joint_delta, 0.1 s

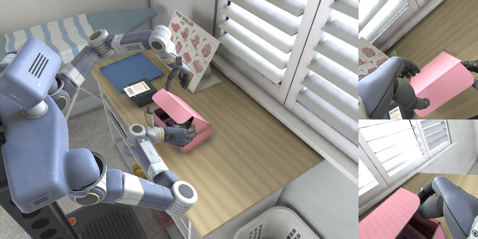R joints 21 60 -96 109 -17 -108 155, 535 -60 894, 85 29 -43, 40 -90 18, 0, tips 15 40 124, 21 54 126, 5 51 125, -12 42 119, -27 49 110. L joints 21 107 -73 72 85 -98 52, 541 68 1019, -28 -2 -96, -96 0 28, 66, tips 15 -6 124, 21 -87 125, 4 -87 125, -13 -88 121, -27 -90 109. Torso joints 444. Base. Camera 86 -719 1773, 35 60 -72, 86 -52 -1

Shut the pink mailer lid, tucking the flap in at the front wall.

R502501500502501501497500t497540476i498470483m500495498r500501500l500501500 L500500500500500500500501t500500500i500500500m500500500r500500500l500500500 B500500500
